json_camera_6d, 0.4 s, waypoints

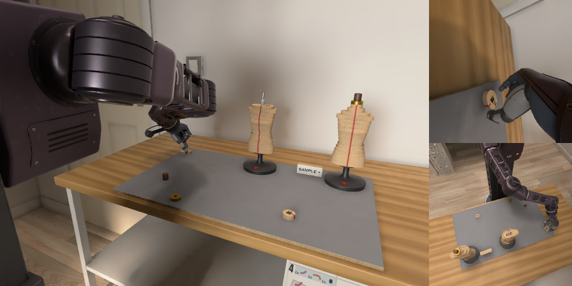R -110 17 1011, 49 82 31, -8 -31 95, 29, tips 12 10 105, 12 68 105, 6 36 62, -8 34 55, -18 33 48. Base. Camera 360, -1 -95 -31
{"arm": {"position": [-0.110, 0.017, 1.011], "rotation": [-0.870, 0.486, 0.084, -0.081, -0.308, 0.948], "gripper": 0.029, "thumb": [0.012, 0.010, 0.105], "index": [0.012, 0.068, 0.105], "middle": [0.006, 0.036, 0.062], "ring": [-0.008, 0.034, 0.055], "little": [-0.018, 0.033, 0.048]}, "base": [0.000, 0.000, 0.000]}

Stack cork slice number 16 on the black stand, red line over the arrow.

{"arm": {"position": [-0.096, -0.017, 1.004], "rotation": [-0.994, 0.090, -0.058, -0.083, -0.301, 0.950], "gripper": 0.025, "thumb": [0.012, 0.012, 0.105], "index": [0.012, 0.066, 0.106], "middle": [0.006, 0.036, 0.061], "ring": [-0.008, 0.034, 0.056], "little": [-0.017, 0.033, 0.050]}, "base": [0.000, 0.000, 0.000]}
